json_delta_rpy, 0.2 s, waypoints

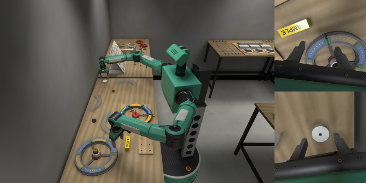R 652 -626 62, 0 0 -100, 97 -24 0, 65. L 578 336 128, 0 0 -100, 66 75 0, 73. Base. Camera 577 1145 1104, -13 -80 -58, -99 17 -1

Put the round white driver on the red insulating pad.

{"right": {"position": {"x": 0.1, "y": -0.8, "z": -14.0}}, "left": {"position": {"x": 0.1, "y": -0.1, "z": -0.1}}, "base": {"forward": 0.0, "left": 0.1, "turn_left": 0.0}}
